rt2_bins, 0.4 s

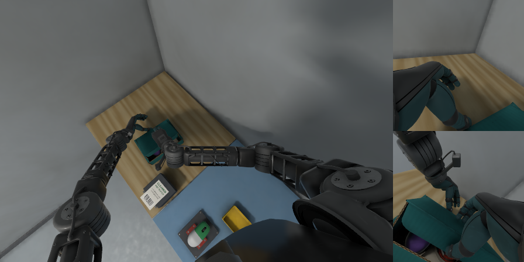R 507 1 114, 27 1 -96, 96 8 27, 59, tips 15 10 124, 21 83 126, 4 84 125, -12 84 121. L 663 18 58, -7 -71 -70, -100 9 0, 69, tips 14 -6 125, 21 -89 125, 4 -89 125, -13 -90 121. Base. Camera 208 -30 855, 31 -19 -93, -53 -85 0

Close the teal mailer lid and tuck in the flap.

0 121 127 116 129 102 128 145 128 128 128 128 128 128 128 128 128 128 128 128 128 128 128 128 128 128 56 128 129 127 128 128 128 128 128 128 128 128 128 128 128 128
